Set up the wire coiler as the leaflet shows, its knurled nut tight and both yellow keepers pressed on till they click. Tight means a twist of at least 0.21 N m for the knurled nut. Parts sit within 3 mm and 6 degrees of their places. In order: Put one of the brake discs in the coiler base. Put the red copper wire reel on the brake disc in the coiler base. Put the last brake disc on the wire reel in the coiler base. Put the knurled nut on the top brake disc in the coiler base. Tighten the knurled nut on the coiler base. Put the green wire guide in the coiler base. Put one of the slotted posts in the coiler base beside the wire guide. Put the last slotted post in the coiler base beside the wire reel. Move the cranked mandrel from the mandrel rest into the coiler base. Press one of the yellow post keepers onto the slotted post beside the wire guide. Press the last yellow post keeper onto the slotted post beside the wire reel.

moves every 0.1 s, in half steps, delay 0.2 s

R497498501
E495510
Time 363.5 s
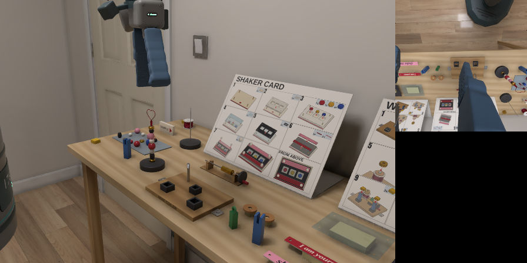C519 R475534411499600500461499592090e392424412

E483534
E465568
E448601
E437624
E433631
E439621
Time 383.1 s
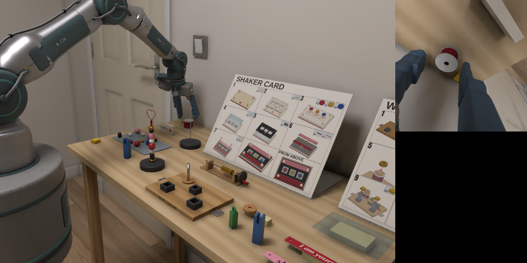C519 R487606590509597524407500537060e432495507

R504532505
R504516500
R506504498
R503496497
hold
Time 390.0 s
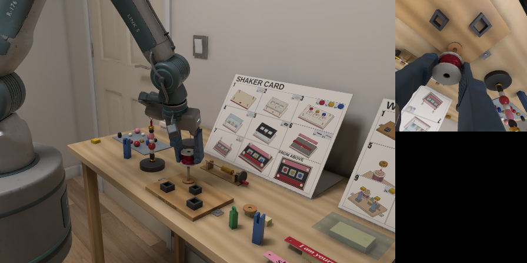C519 R491596459509597524407500537041e430456439

hold
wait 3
R496496500
hold
hold
hold
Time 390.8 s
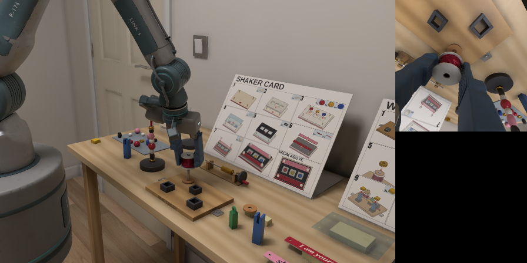C519 R491597459509597524407500537041e431456439

R498522501
R498546501
R498554501
R497542499
R497522499
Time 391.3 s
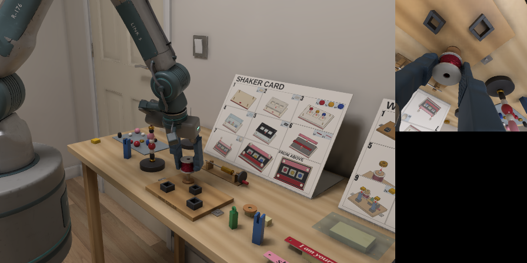C519 R491603459509597524407500537041e437460440

R497506499
hold
hold
R498498501500500500513
hold
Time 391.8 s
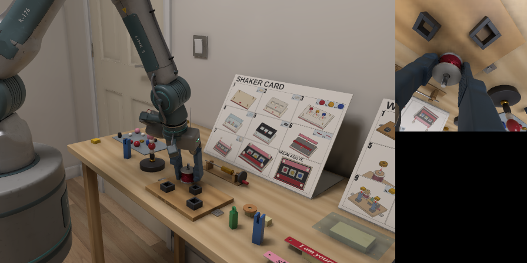C519 R491608459509597524407500537041e440462440

R498496501
hold
R496490500
R493482498
R493460498
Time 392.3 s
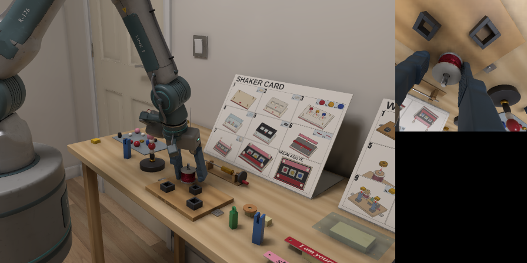C519 R491608459509597524407500537054e439462440

R496432500
R507426491498494501496
R525442471495482504500
R544468452493472505500
R554486441489468506500
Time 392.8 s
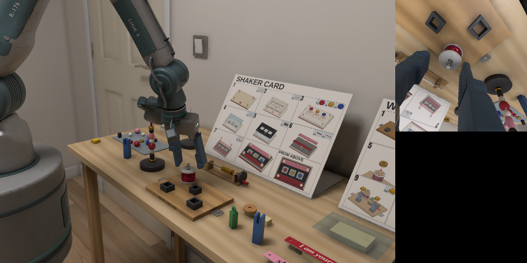C519 R493594456507597523405500532050e430456438

R556496438489466505500
R558496437489464504500
R557496436488464504500
R556496436486466503500
R558502438486466503500
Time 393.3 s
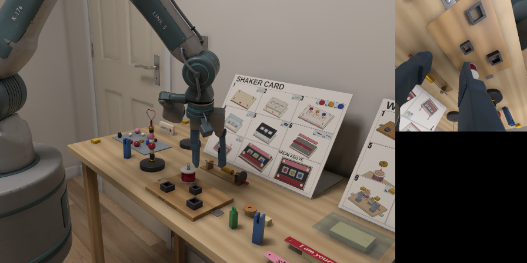C519 R508592440497599515400497501050e441462433

R559510439486466500500
R558524438486466499500
R556536439486466498500
R548544448488470498500
R536542462490476498500
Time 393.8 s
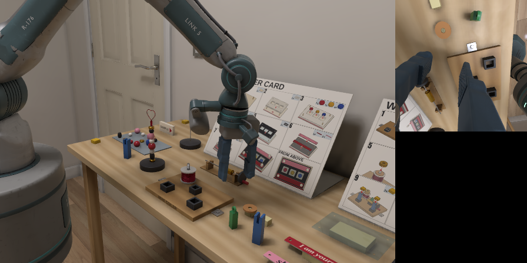C519 R523597424493600503404494471050e453473429

R522530477494486498500
R508512490
hold
hold
hold
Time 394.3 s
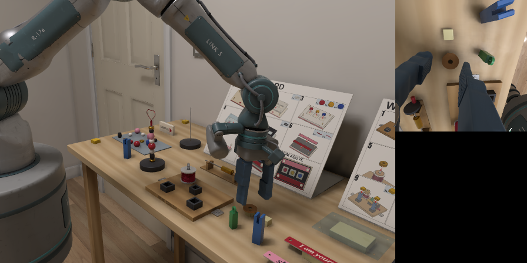C519 R529603418493600498408492461050e459480427

hold
R499516502
R500534500
R500538500
R499528502
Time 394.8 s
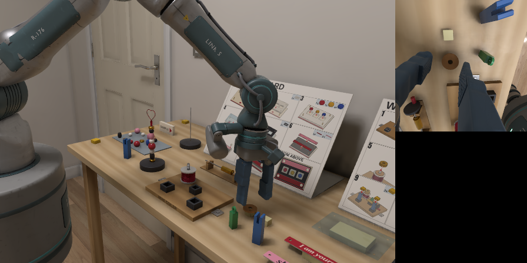C519 R529607418493600498408493461050e460482427

R501514503
R501504503
hold
hold
R497496501500500500460
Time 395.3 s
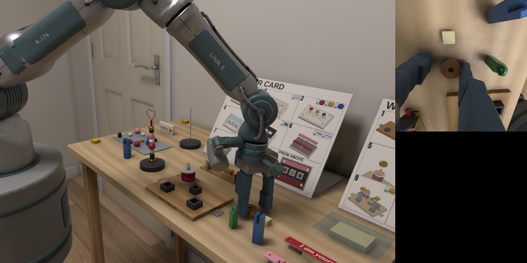C519 R530611418493600498408493461050e462484427

R497496501500500500460
R497498501499500497460
R497498501499500497468
R497494501500500500500
R497480501
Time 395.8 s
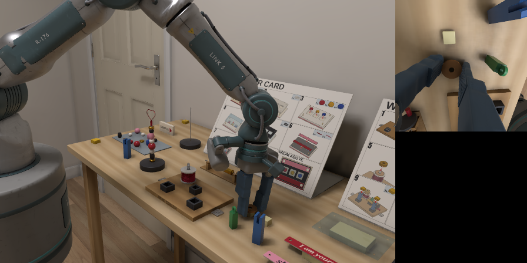C519 R530611418494600497408493461032e462484427

R497464501
R497454501
R498456499
R498472499
hold
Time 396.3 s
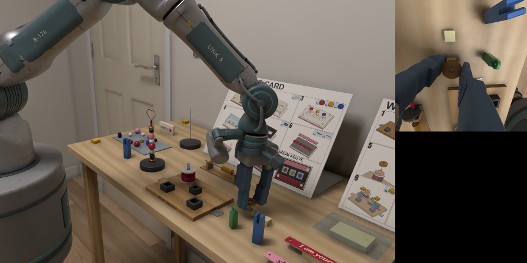C519 R530604418494600497408493461032e459480427

hold
hold
R484482515
R467464532
R447446551
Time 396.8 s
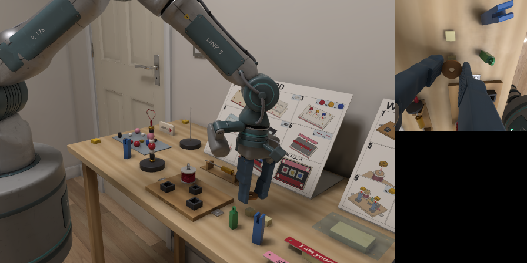C519 R528601420494600497408493461032e458479428

R436442564
R428450573
R422462577
R419476578
R422488577
